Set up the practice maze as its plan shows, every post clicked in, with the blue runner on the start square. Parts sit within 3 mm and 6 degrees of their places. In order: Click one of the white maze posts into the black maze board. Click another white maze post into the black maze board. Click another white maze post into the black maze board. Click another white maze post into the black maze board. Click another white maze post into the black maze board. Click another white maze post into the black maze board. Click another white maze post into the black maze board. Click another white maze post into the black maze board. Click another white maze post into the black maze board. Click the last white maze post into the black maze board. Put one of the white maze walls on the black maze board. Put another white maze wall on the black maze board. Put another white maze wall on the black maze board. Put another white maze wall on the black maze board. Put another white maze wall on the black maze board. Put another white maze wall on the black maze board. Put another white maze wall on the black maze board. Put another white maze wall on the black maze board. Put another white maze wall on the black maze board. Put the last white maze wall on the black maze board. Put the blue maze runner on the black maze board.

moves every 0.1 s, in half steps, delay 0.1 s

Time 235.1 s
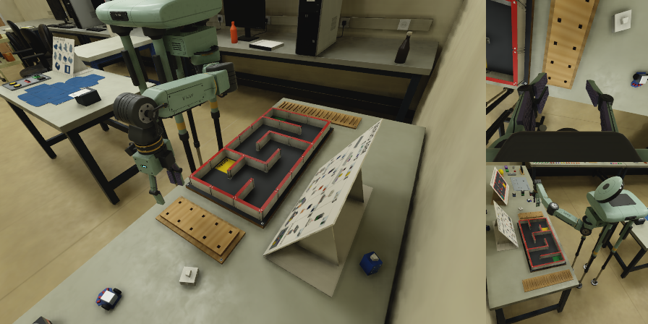C540 R443618361500600500465500406068e481571441

B500496500
B500490500
B501483500
B501477500
B501472500
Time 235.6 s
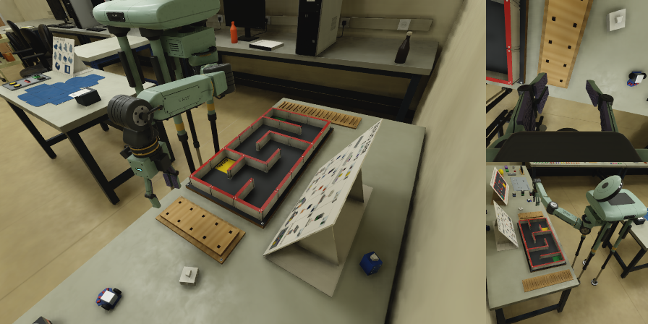C540 R440618356500600500465500406068e479571438

B501467500
B502464500
B502461500
B502459500
B501458500
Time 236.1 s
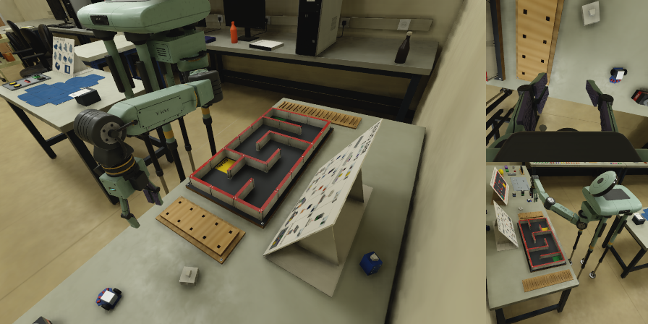C540 R430618341500600500465500406068e470571423

B501458500
B501459500
B502460500
B502462500
B502466500
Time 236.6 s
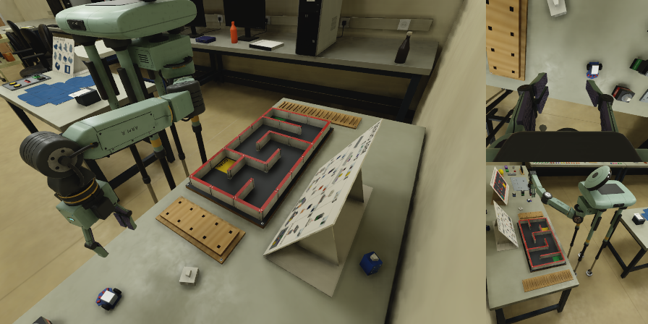C540 R418618322500600500465500406068e458571405

B501470500
B501475500
B500480500
B500486500
B500493500
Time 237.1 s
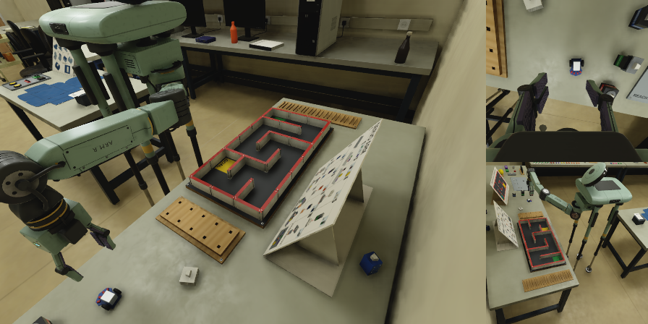C540 R411618310500600500465500406068e450571392

hold
hold
hold
hold
R501504488
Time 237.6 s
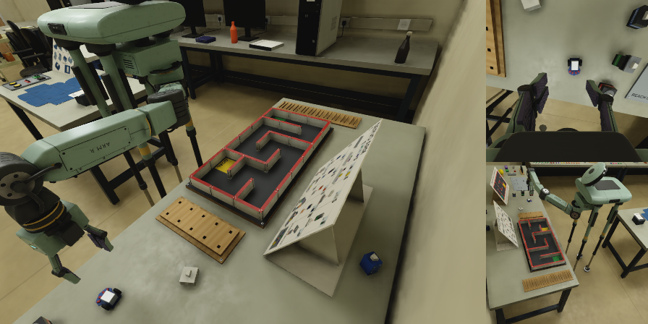C540 R411618310500600500465500406068e449571390

R498514477
R497542472
R496570473
R499586483
R500588493
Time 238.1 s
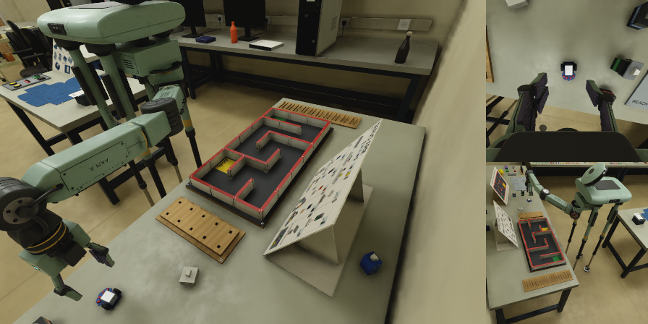C540 R410628304500600500465500406068e444576388

R501568498500500500500
R500540500
R500518500
R500508500
hold
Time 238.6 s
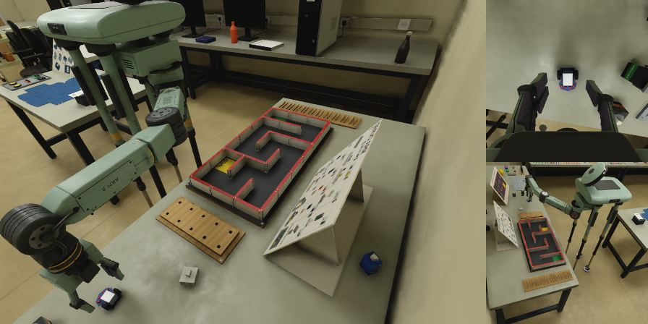C540 R410641304500600500465500406068e445583387

hold
R500500500
hold
R500504500
R500518500
R501536498500498500500
R499544497
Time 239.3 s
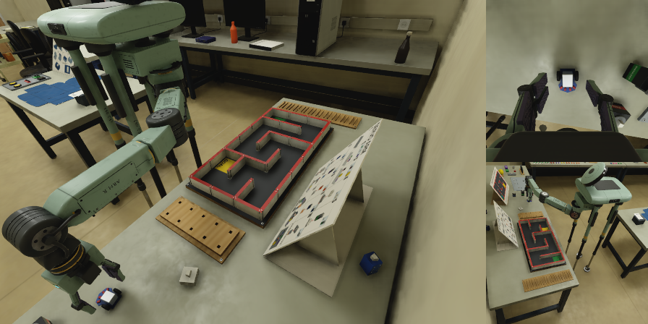C540 R410643304500600500465500406068e445584387

R499542497500498500460
R500526500500500500460
R500508500500500500460
R500500500499500502460
R500500500500500500460
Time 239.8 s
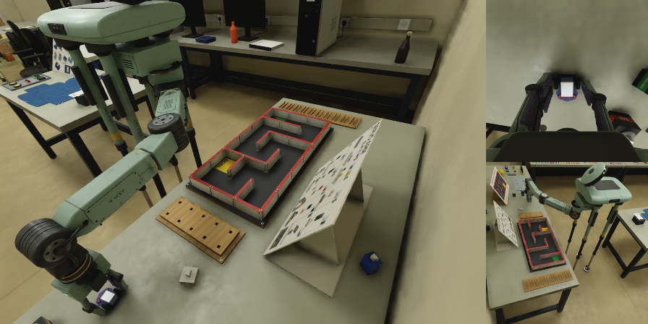C540 R410650303500600500466500406049e445588387

R500500500500500500460
R498500499500500500490
R500500500500500500490
R500498500500500500490
R500484500
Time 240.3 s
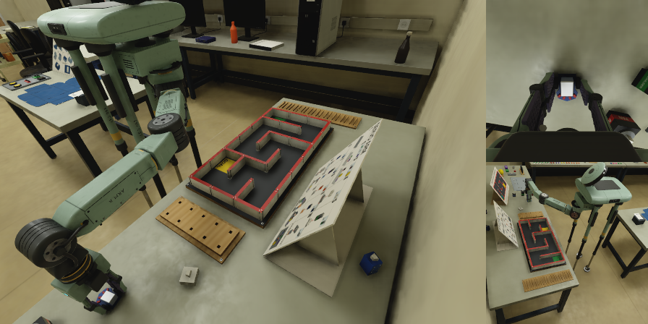C540 R410650303500600500466500406044e445588387

R500464500
R500428500
R502396501
R502376504
R507378514500498500500
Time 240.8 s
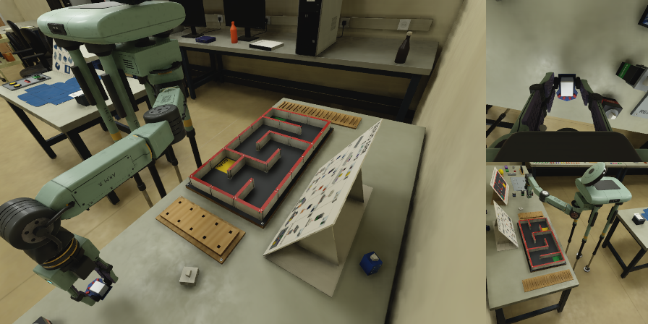C540 R410633303500600500466500406044e444581387

R526412544500484500500
R547462577500470500500
R563488600502458501500
R567496612503454502500
R568500618504452501500
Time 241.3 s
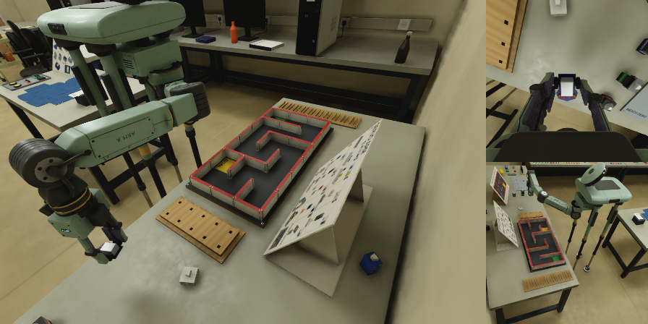C540 R421617320500600498488499401044e463569396

R570502622504450501500
R571502620503452502500
R573502621502450501500
R570502619502450501500
R570502622504450501500
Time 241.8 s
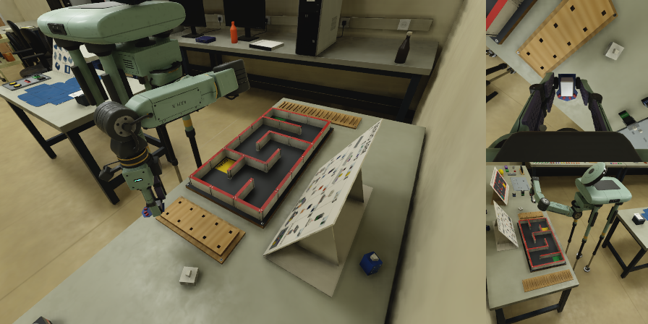C540 R439617351500600498532498405044e491564422

R572502623503450502500
R571502620502452501500
R572502623503450499500
R570500622503450499500
R570502622503450502500
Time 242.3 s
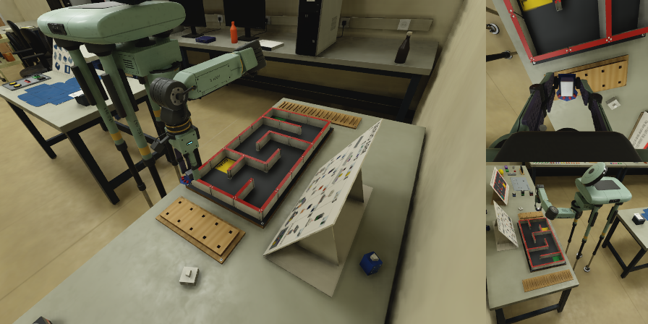C540 R457618383501600499569499428044e505561456

R572502623502450501500
R572502623502450501500
R570500622502450501500
R570500622502450501500
R570502622502450501500
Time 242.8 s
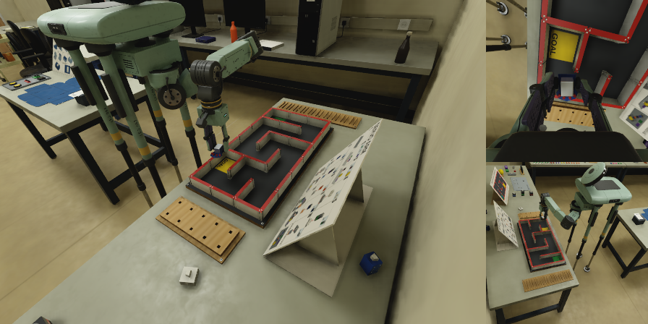C540 R476618414500600499594500465044e505562497

R570502622503450499500
R572502623503450499500
R572500623502450501500
R570500619500450500500
R571500620501450498500
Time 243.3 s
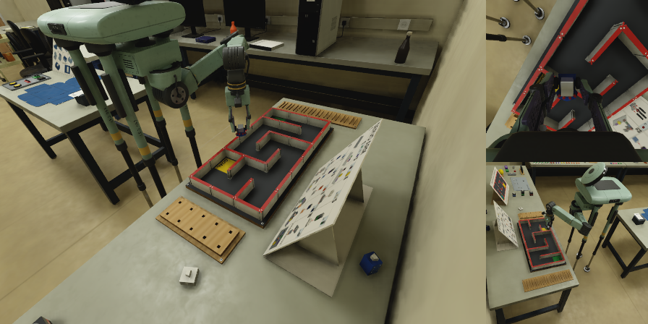C540 R494618446500600499600501509044e487568532

R571500620503450499500
R571502620502450501500
R572502623500450500500
R570502622501452498500e426480535
R570500622501450498500e437470523
